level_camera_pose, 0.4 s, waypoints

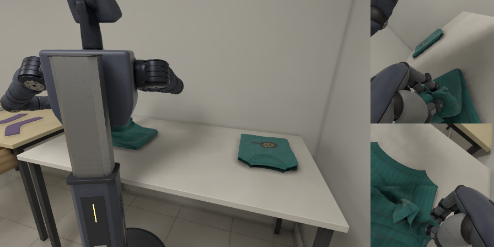R -383 432 1321, 21 97 -10, -87 23 44, 1, tips 14 43 123, 16 60 125, 3 59 126, -13 52 122, -28 54 109. L -441 432 1133, 40 91 -9, -89 41 19, 1, tips 20 -42 122, 27 -58 126, 3 -58 125, -13 -53 122, -27 -53 110. Base. Camera 539, 0 34 94, 100 -1 0
R404608580521597490413523544001t500500500i500500500m500500500r500500500l500500500 L390608533540591491411541519001t500500500i500500500m500500500r500500500l500500500 B500500500

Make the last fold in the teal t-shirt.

R398614582521597489414524545000t506531483i504479491m501489495 L384614535542590491412543519000t500470483i493521491m501512494r501501499
